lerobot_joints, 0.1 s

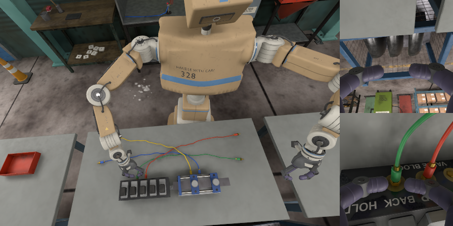R joints 81 39 -121 67 -28 8 28, 530 -329 49, 34 25 -91, -16 96 21, 18, tips 0 -18 130, 0 17 130. L joints 102 51 -97 94 -73 -13 47, 520 382 257, 44 5 -90, -11 99 0, 29, tips 0 23 130, 0 -22 131. Torso joints 520. Base. Camera 638 -77 963, -50 -9 -86, -8 100 -6
{"right_j1.pos": 81.3, "right_j2.pos": 39.2, "right_j3.pos": -120.6, "right_j4.pos": 66.6, "right_j5.pos": -27.7, "right_j6.pos": 8.0, "right_j7.pos": 27.7, "right_grip.pos": 14, "right_thumb_x.pos": 0.0, "right_thumb_y.pos": -17.9, "right_thumb_z.pos": 130.3, "right_index_x.pos": 0.0, "right_index_y.pos": 17.0, "right_index_z.pos": 130.5, "left_j1.pos": 101.5, "left_j2.pos": 51.2, "left_j3.pos": -97.0, "left_j4.pos": 93.6, "left_j5.pos": -73.3, "left_j6.pos": -13.1, "left_j7.pos": 47.4, "left_grip.pos": 23, "left_thumb_x.pos": 0.0, "left_thumb_y.pos": 22.9, "left_thumb_z.pos": 130.5, "left_index_x.pos": 0.0, "left_index_y.pos": -22.5, "left_index_z.pos": 130.8, "t1.pos": 520.5, "forward.pos": 0.0, "left.pos": 0.0, "turn_left.pos": 0.0}

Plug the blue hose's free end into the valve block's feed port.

{"right_j1.pos": 85.9, "right_j2.pos": 47.4, "right_j3.pos": -119.0, "right_j4.pos": 79.3, "right_j5.pos": -32.8, "right_j6.pos": -0.4, "right_j7.pos": 34.0, "right_grip.pos": 22, "right_thumb_x.pos": 0.0, "right_thumb_y.pos": -22.6, "right_thumb_z.pos": 130.2, "right_index_x.pos": 0.0, "right_index_y.pos": 22.2, "right_index_z.pos": 130.4, "left_j1.pos": 101.6, "left_j2.pos": 51.3, "left_j3.pos": -97.0, "left_j4.pos": 93.7, "left_j5.pos": -73.4, "left_j6.pos": -13.1, "left_j7.pos": 47.5, "left_grip.pos": 23, "left_thumb_x.pos": 0.0, "left_thumb_y.pos": 23.2, "left_thumb_z.pos": 130.7, "left_index_x.pos": 0.0, "left_index_y.pos": -22.6, "left_index_z.pos": 130.7, "t1.pos": 520.5, "forward.pos": 0.2, "left.pos": 0.0, "turn_left.pos": 0.0}
